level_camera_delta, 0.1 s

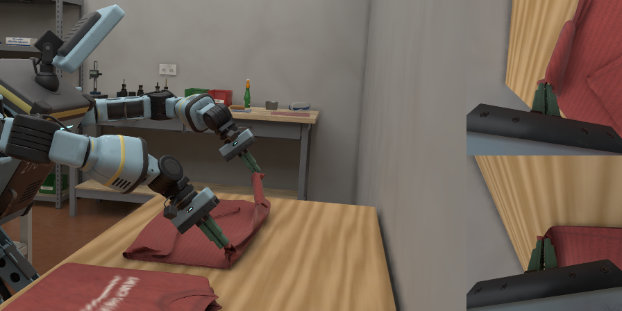R -6 430 1360, 69 72 -11, -71 70 12, 4. L 89 351 1880, 63 77 -10, -77 63 11, 2. Base. Camera 492, 1 16 99, 100 -5 0

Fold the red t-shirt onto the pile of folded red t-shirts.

R495499502500500498502 L478501503495496498503 B500500500
